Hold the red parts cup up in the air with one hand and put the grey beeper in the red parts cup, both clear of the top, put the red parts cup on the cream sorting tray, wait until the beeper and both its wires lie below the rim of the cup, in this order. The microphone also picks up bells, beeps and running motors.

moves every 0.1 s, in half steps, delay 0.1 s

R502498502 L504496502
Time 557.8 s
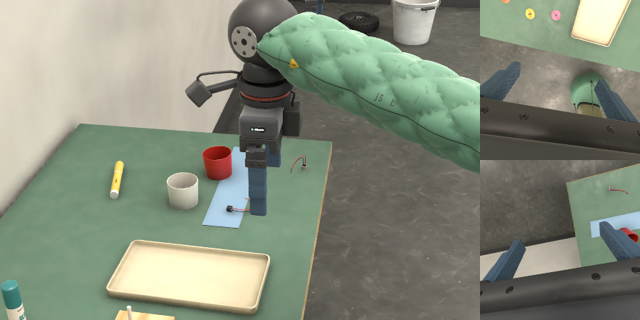C530 R540632610500600500480500402110e611593713 L509626451500600500520500598110e614596385

R500500500498502500500 L505498510500498502500
R496504498496506498500 L506504521500496502493
R487510493492510493500 L509510539498490504500
R479518488489514489495 L511516559495486508493
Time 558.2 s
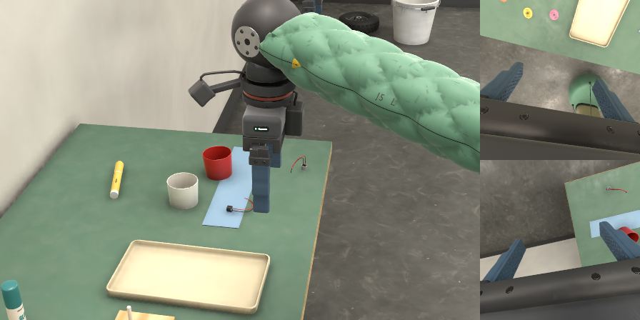C530 R539633609502600498477499403110e611594713 L510628454499600500517500599103e614596385

R471524486485520487500 L514522575495482510500e476480520
R465526483483524487496 L517526588497478510492e472476524
R465528483483524487500 L521526592497476510500e466474529
R463528479481526485500 L521528596497476512493e461470535
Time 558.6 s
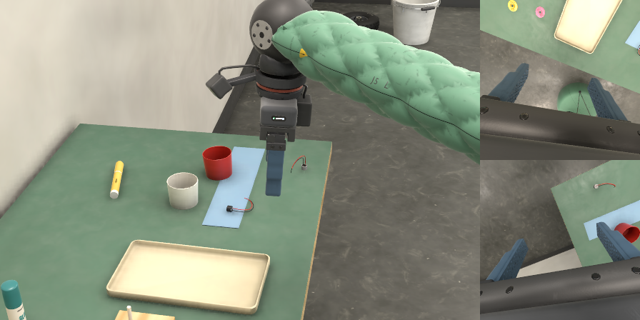C530 R532639605511598486462491408102e606600711 L512633470492600496502504600088e611593388

R462530479481526485500 L521530596497478512500e451486536
R462528479481526485495 L521530596497478512493e443496540
R462528479481526485500 L521530594497476512500e442484548
R461528481481526485500 L521530594497476512493e441472558
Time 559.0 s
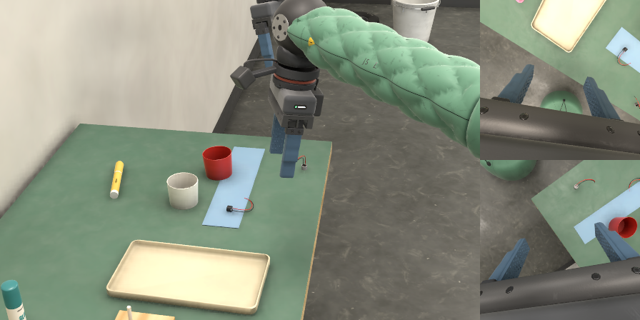C530 R523646600518594470443485419097e601607708 L516641491485598490483507598074e603589394

R461526481481526486500 L521528596495478512500e441464564
R461526481481526486495 L521528596495478510493e436462573
R461526481481526485500 L521526594497476510500e436464579
R460528479481526485500 L521528594497476512493e435466585
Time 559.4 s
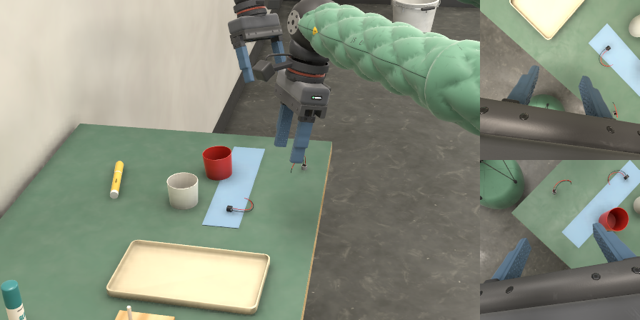C530 R513652596521586453427482434092e597615706 L520648512479596484466508593060e592582407

R460526479481526485500 L519530592497478512500e435470591
R460526479481526485495 L521530596497476512493e434470601
R459526481483526487500 L521528594495476512500e436474607
R459526481481526485500 L523528594495476512493e437480613
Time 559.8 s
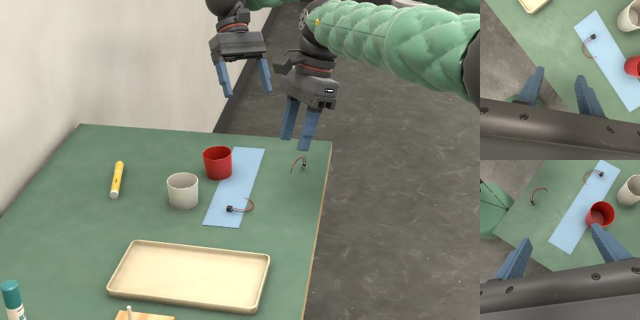C530 R504659591521576438414484452087e594624703 L524655532474594477448507585046e579573426

R457526481481526485500 L521528596497476512500e439484618
R457526481481526486495 L521530592497478512493e443490620
R460526479481526486500 L521528592497478510500e448494624
R462528477481526485500 L523530592497476510496e452500629
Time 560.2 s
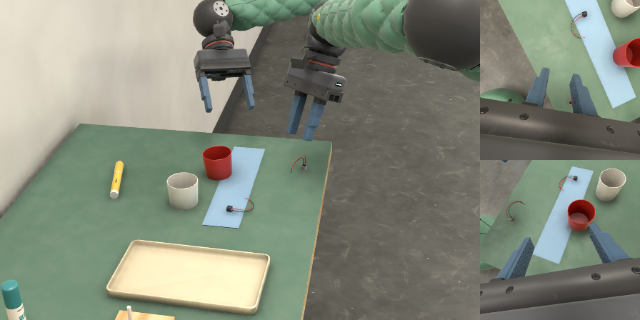C530 R494666587515564424404490472082e591633700 L528662553471590469433505574032e568568450

R470530472483524487500 L518534578495478512500
R481536466485522489500 L513540559497480512500
R493534465489516491500 L511542535497484508500
R498526472492512493500 L505534512500490504500
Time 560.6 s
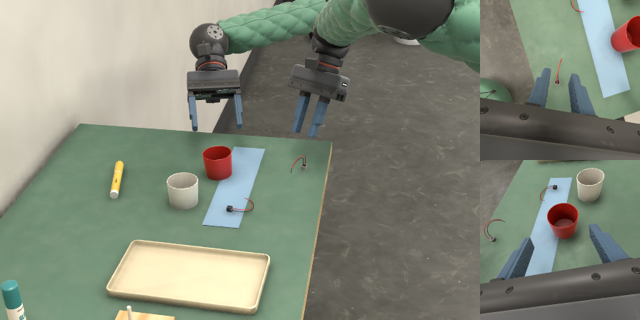C530 R488674581508553415401498489082e590642697 L532671568470587461422501562028e560567474

R502514480496508496500 L502522500500496502500
hold
hold
hold
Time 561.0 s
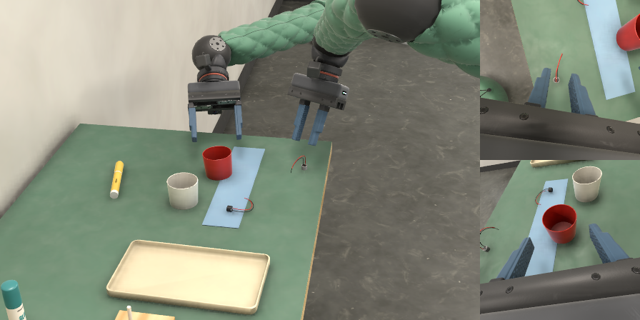C530 R488676578505550414400500494082e590646697 L532675569470587460420500560028e558570479

R502498500
hold
hold
R502494498 L504496496
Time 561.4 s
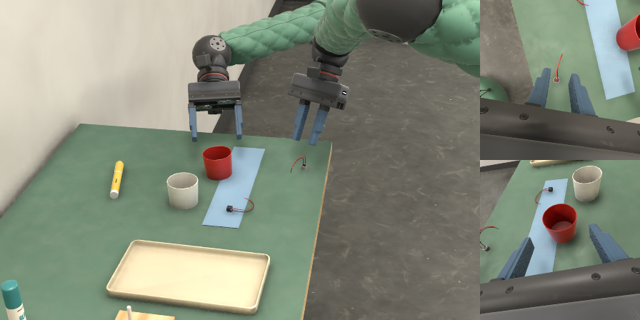C530 R488677578505550414400500494082e590646697 L532675569470587460420500560028e558570478

hold
R504496498
hold
R502498498
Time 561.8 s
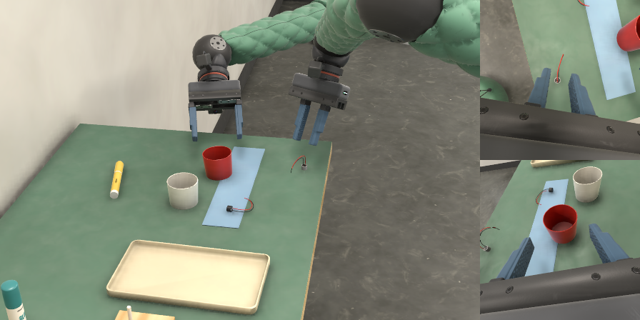C530 R488676578505550414400500494082e590646697 L532675569470587460420500560028e558570478

R500498496 L500498498
R501502490e487508481 L500508498
R501508482e488512479 L500520500
R500518470498500500500e482520471 L500536500502498502500
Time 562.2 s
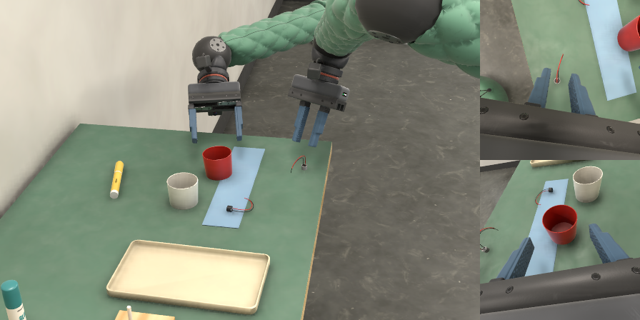C530 R488677577506550414400500494082e589646696 L532676569470587460420500560028e558570478

R501524460 L500548500e480532521
R503524458 L500546500500500500500
R505522462 L502536500
R504518472 L502526498
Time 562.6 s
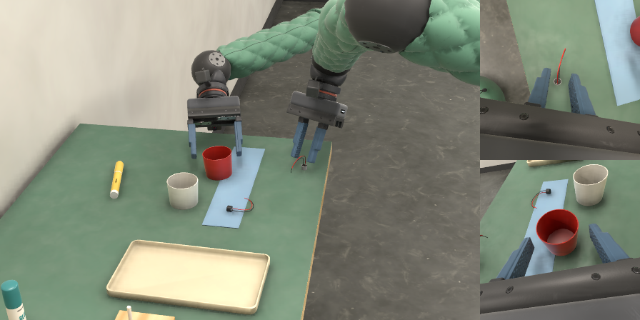C530 R488683569506550413400500494082e587649692 L531686569470586460419500559028e555574481

R504510480 L502516498
hold
hold
R502496500500500502471 L502496500500500500481
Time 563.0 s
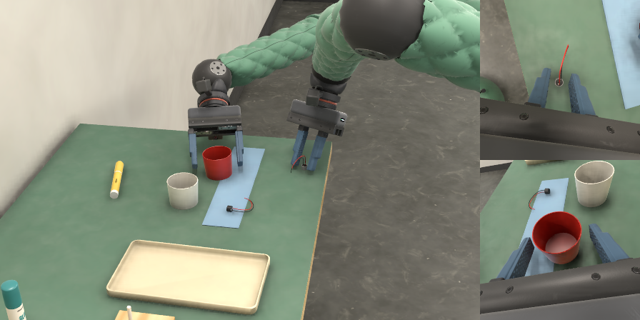C530 R488685565506550413400500494082e586651690 L532690569470587460420500559028e554577482

hold
hold
hold
hold
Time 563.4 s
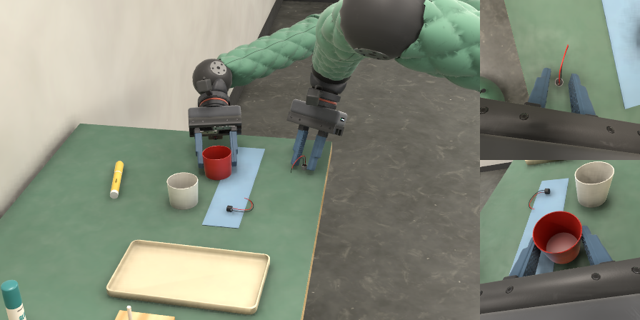C530 R488685565505550413400500494058e586651690 L532690569470587460420500559028e554577482

R502496500500500500493
R502496500500500500504 L502498500500500500497
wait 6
L502496500
hold
hold
R502494498 L502496500
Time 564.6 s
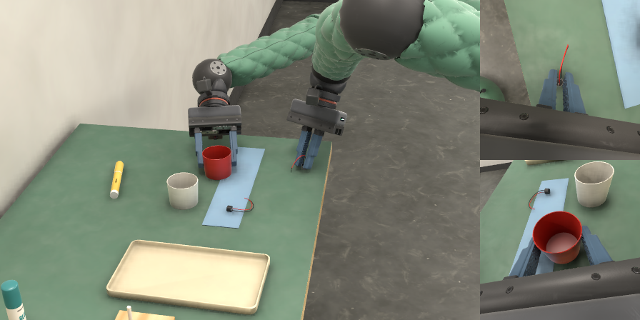C530 R488685565505550413400500494058e586651690 L532690569470587460420500559011e553577482

R502490498 L502484500
R502484500 L502468500
R502476500 L500446496502502500500e511482487
R502470498 L497430492504504496500e516478471
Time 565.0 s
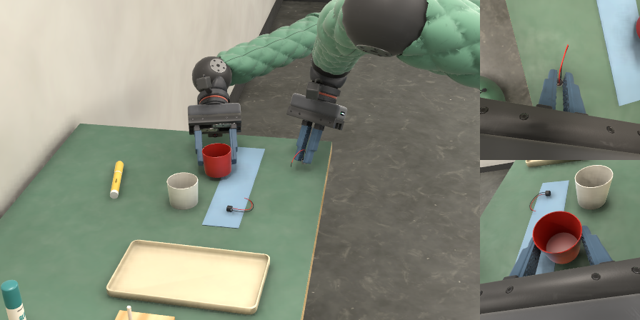C530 R488683565505550413400500494058e586650690 L531685569470587460420500560011e554576481

R504462498 L485430481511512491500e517492437
R504456496 L472438470517518483500e517510409
R509452489 L467448461519520481500
R514450479e489476487 L467450461519522481500
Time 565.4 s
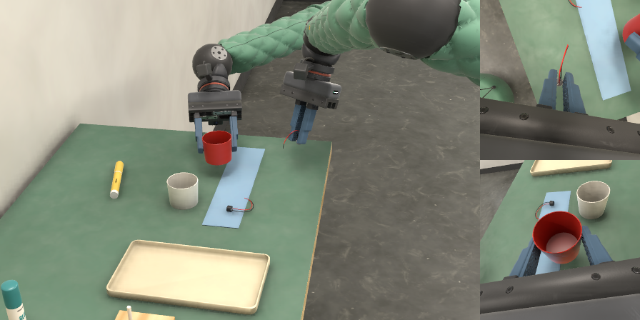C530 R488675565505550413400500494058e585646691 L527671564475592471426501567011e560571467

R524456470e491482487 L469452463520524479500
R533464460e493490487 L469450463522524480500
R535474459e489496483 L469452465521522482500
R533480458e489500483 L469452465519520481500
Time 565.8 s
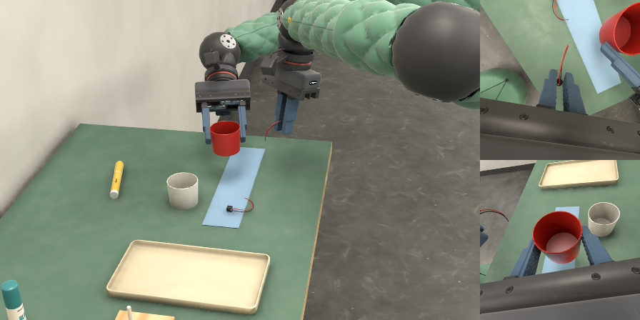C530 R494667557505550413400499494058e585640690 L520661556486598490439499580011e565576446

R533482462e489500483 L469448465519522481500
R529484466e491498485 L471450466519522481500
R524484474 L473450466519522481500
R520488479 L472454470520522479500
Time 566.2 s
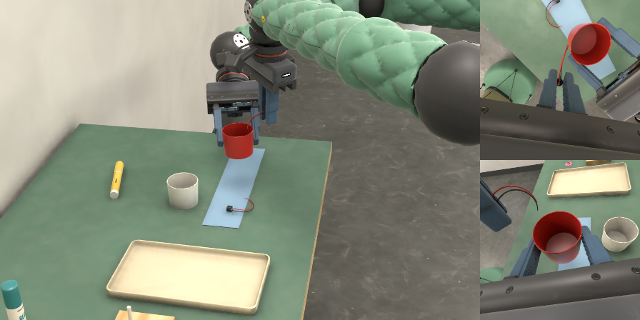C530 R500664549505550413400500494058e584637689 L512651548500600506453494588011e569583433

R515488487 L477466488517520481500
R511492491 L485490509515516485500
L494504522511512491500
R504496500 L500512524504506494500
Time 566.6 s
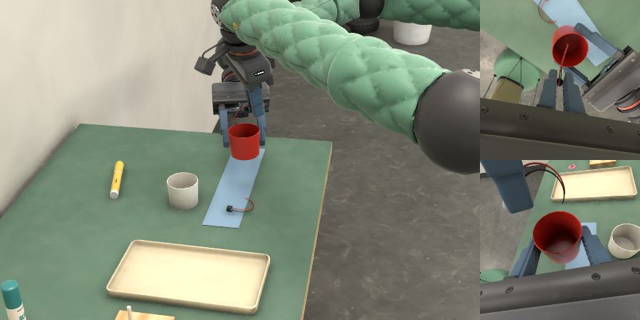C530 R502662546505550413400500494058e584636688 L507646546514597518465488593011e568590429

L503506518502502498500
hold
hold
R502496500 L504496500
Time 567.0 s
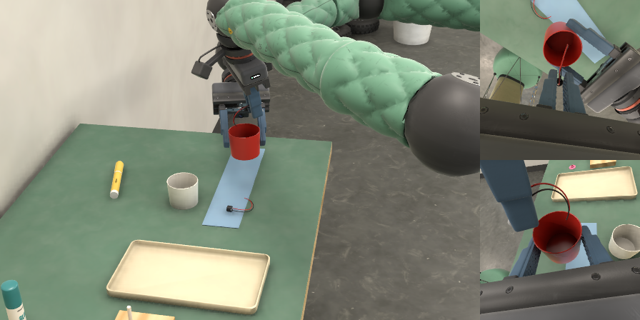C530 R502662546505550413400500493058e583636688 L507647549516597519466487593011e567592431

hold
L504498504
R502498504 L504496504
hold
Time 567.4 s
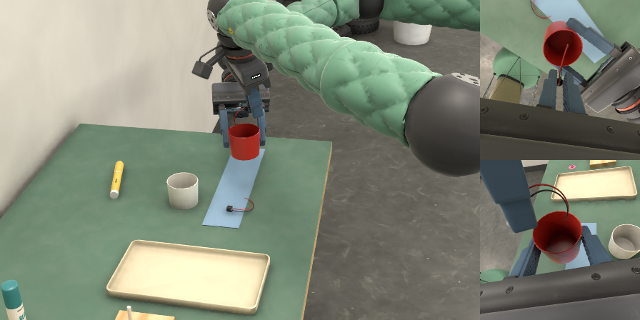C530 R502662546505550413400500494058e583636688 L508647549516597519466487593011e566592431

R504496502 L504496502
hold
hold
L498506504500502504500
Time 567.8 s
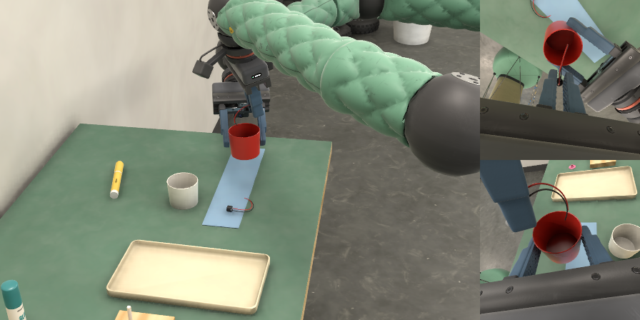C530 R502663546505550413400500494058e584636689 L508647549516597519466487593011e566592431

L496518506498502506500e489504517
L498528506
L500530502
L494526496
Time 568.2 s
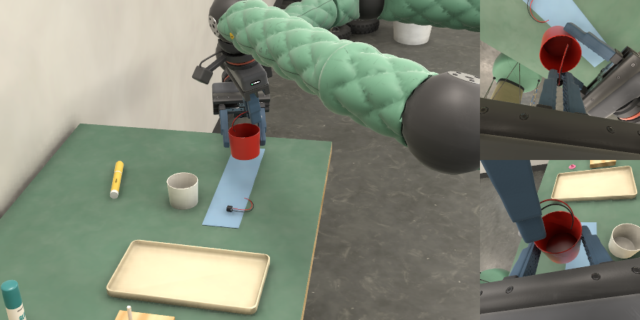C530 R502663546505550413400500494058e584636689 L507652550514597518468487594011e566592432

L489514491
L490516493
L496522498498500500500
L498526500
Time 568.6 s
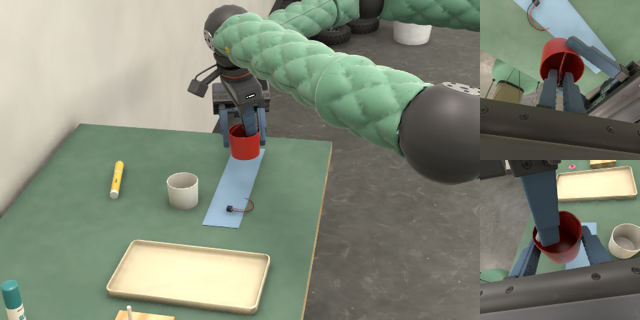C530 R502663546505550413400500494058e584636689 L504657548514597518467487594011e565595431

L498524502498500500500
L498520502e485510519
L498516502498500498500
L500506500
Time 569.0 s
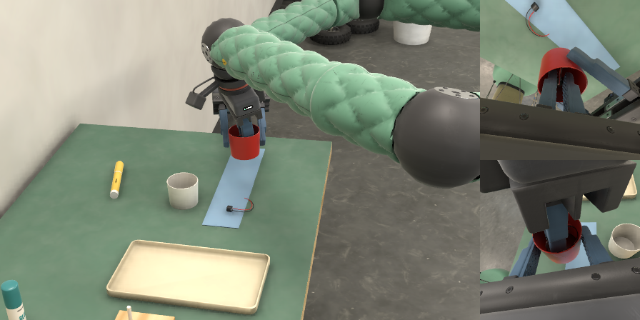C530 R502663546505550413400500494058e584636689 L503663548515597517467489594011e564597432

L502502500
hold
hold
L502496502500500500507
hold
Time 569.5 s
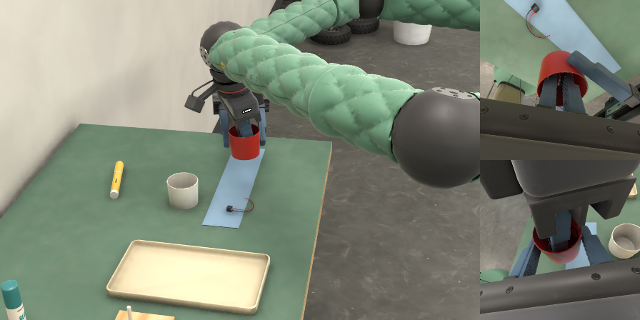C530 R502663546505550413400500494058e584636689 L503664548515597517467489594011e563597433

hold
hold
L502494500
L500484498
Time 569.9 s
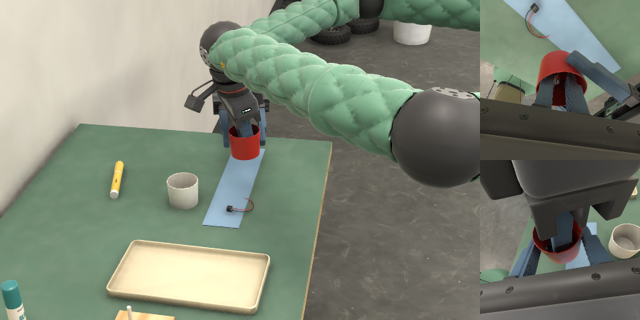C530 R502663546505550413400500494058e584636688 L503664548516597517467489594017e563597433

L498470496
L496456494
L497446490
L502444478e506486498
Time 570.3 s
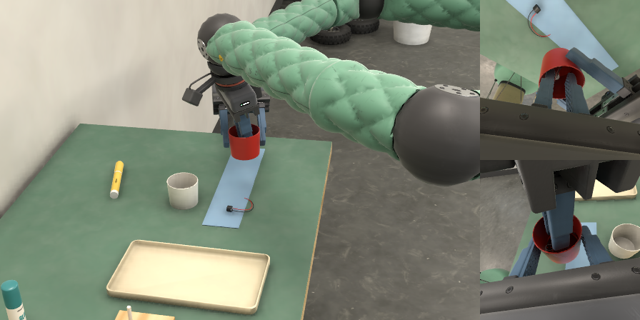C530 R502663546505550413400500494058e584636689 L502659547516597517467489594018e564596433

L507450460e513490485
L514460447e520498471
R502496500 L521470441e523504466
L518480453
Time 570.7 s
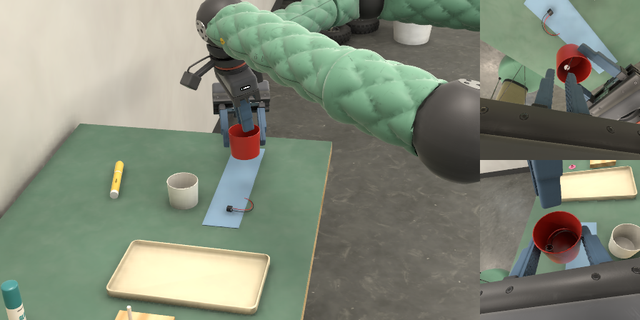C530 R502663546505550413400500494058e584636689 L503649539515597517467489594018e569593427

L510486471
L507492487
hold
R502496502
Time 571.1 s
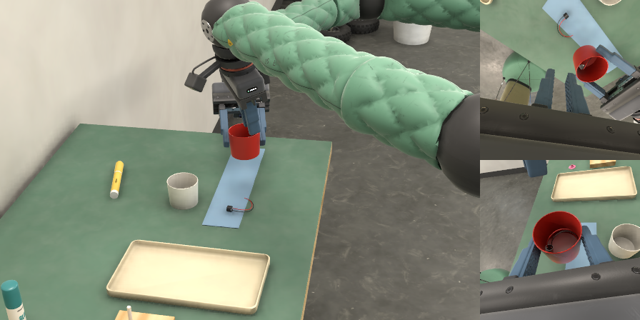C530 R502663546505550413400500494058e584636689 L505646532515597517467489594018e573593421

hold
hold
hold
R499498490 L514498499
R494500475 L526498498
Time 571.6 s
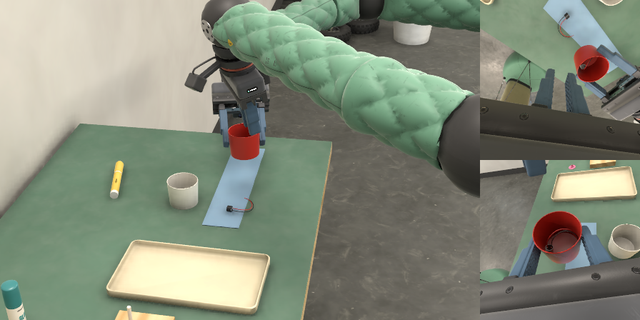C530 R502662546505550413400500494058e584636688 L506646531516597517467489594018e573593421

R487502455 L545496493
R480504442e467508435 L559496491e516504479
R476506426e460508419 L565496489e518502477
R468508415e459514407 L563494489e516506479
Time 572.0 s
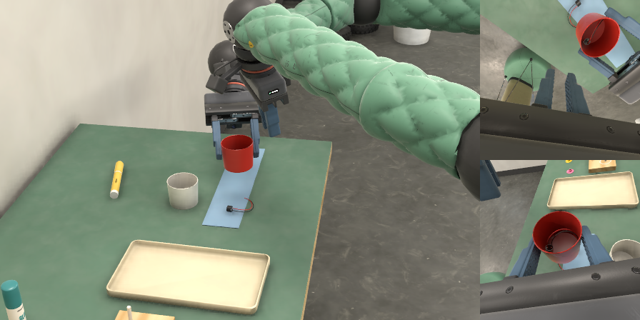C530 R498664535506550413400500493058e579636680 L516647529515597517467489594018e577594415

R467510409e460518397 L551496492e511508485
R467510409e464516397 L534498497
R469508413 L518496501
R469508413
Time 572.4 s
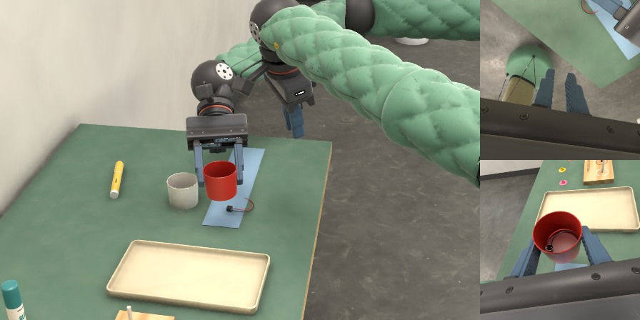C530 R490667515506550413400500493058e571637661 L525646528515597517467489594018e582594410

R469508409
R469508407e479516380
R471510411e485516381
R472516418e489524379 L502496502
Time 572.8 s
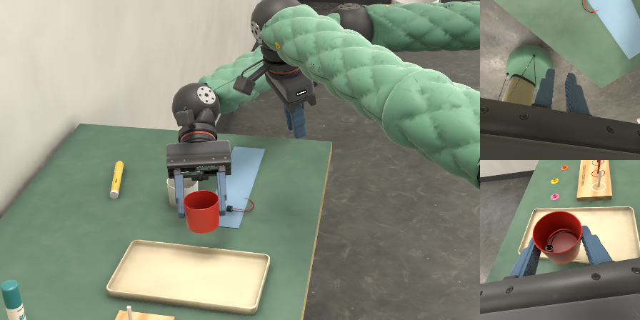C530 R483669495506550413400500493058e566639639 L525646528516597517467489594018e582594410

R479534438e496532399
R487550461
R493548483
R500538498 L504496502
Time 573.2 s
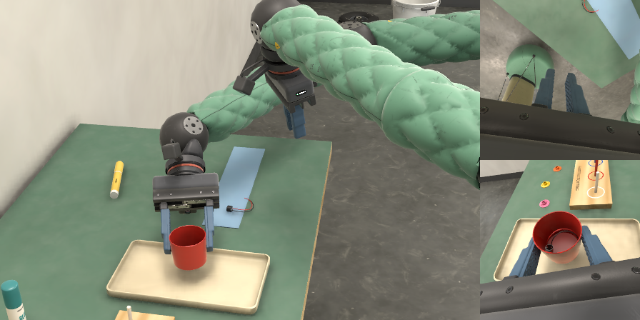C530 R478678482506550413400500493057e565644622 L525646528516597517467489594018e582594411

R502528504
R504518502
R504506500
hold
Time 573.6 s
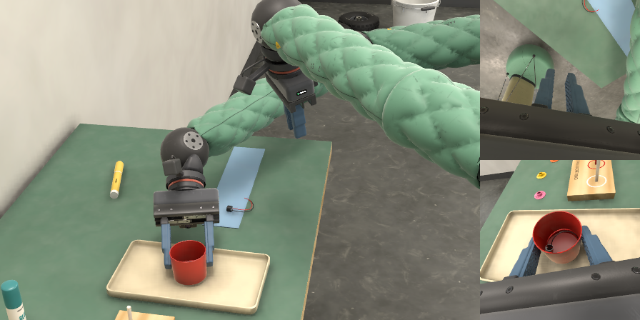C530 R478684482505550413400500493058e565649620 L525646528516597517467489594018e582594410

hold
hold
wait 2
R504496504
hold
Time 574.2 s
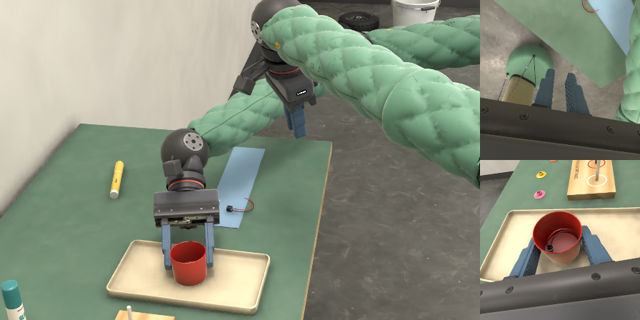C530 R478684482505550413400500494058e565649620 L525646528516597517467489594018e582594410

hold
hold
R502496500500500500524
hold
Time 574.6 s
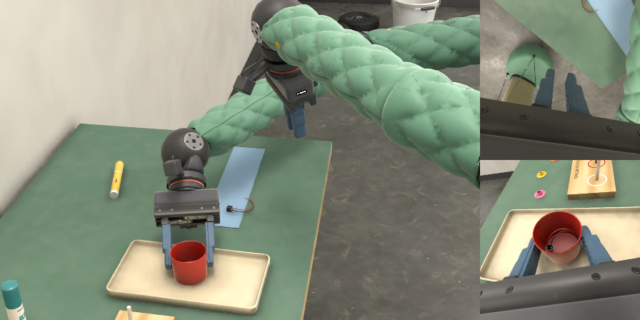C530 R478684483505550413400500494058e565649621 L525646528516597517467489594018e582594410

hold
R504494502
R504488504
R503478508
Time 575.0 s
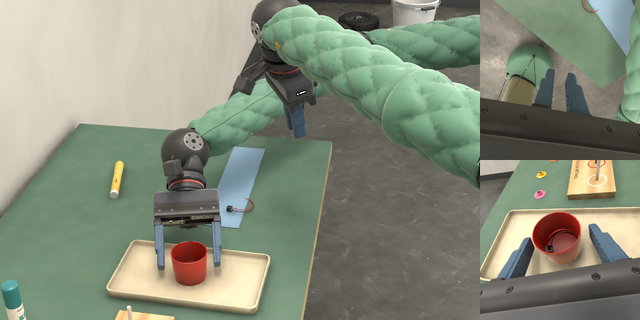C530 R478684483506550413400500493082e565649620 L525646528516597517467489594018e582594410

R503464514
R500448520e498482496
R500436528e498470504
R501430536
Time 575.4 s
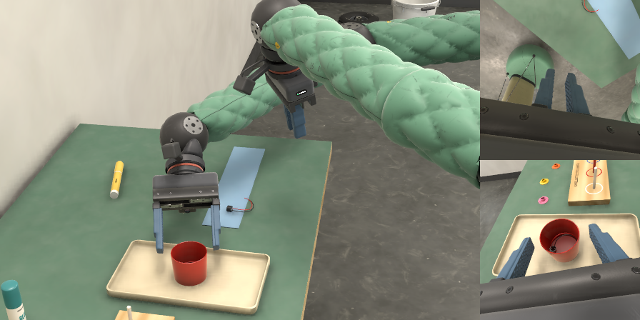C530 R478676486505550413400500494082e565645624 L525646528516597517467489594018e582594410

R500430546
R501438544
R499450538
R500464526
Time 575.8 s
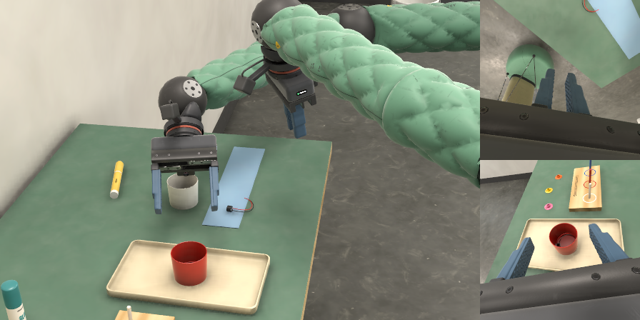C530 R477663495505550413400500494082e565637632 L525646528516597517467489594018e582594410

R503478516
hold
L502496500
hold
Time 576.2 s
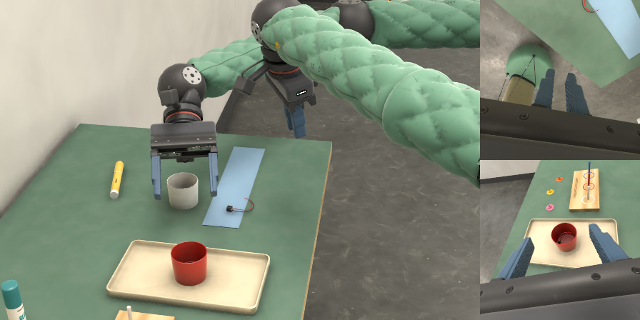C530 R477659497506550413400500494082e565635635 L525646528516597517467489594018e582594410

hold
hold
hold
hold
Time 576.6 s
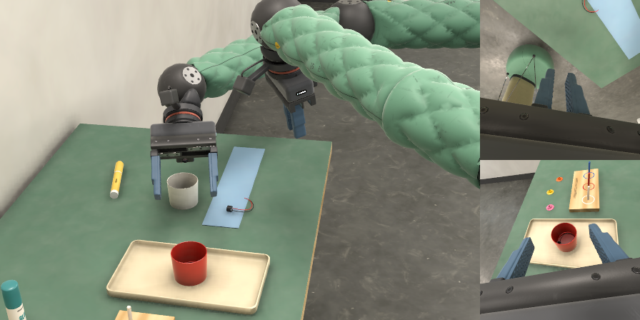C530 R477659498506550413400500494082e565635635 L525646527516597517467489594018e582594410

hold
hold
hold
hold
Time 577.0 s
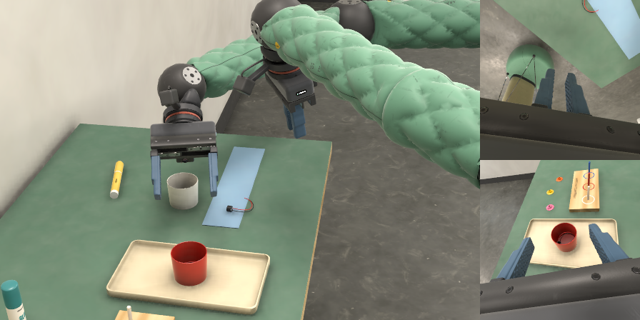C530 R477659498506550413400500494082e565635635 L525646527516597517467489594018e582594410

hold
hold
hold
hold
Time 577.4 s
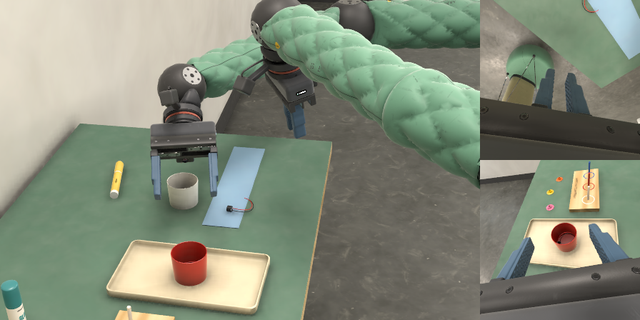C530 R477659497506550413400500494082e565635635 L525646527516597517467489594018e582594410

hold
hold
hold
hold
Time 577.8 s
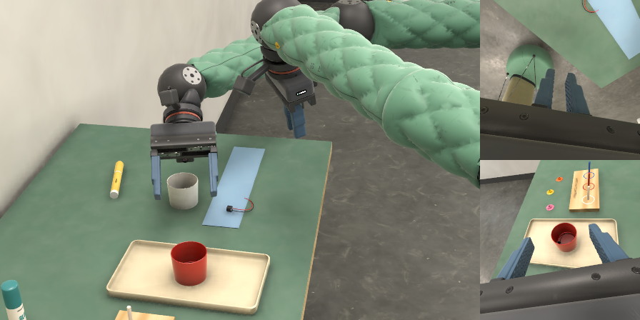C530 R477659497506550413400500494082e565635635 L525646527516597517467489594018e582594410

done
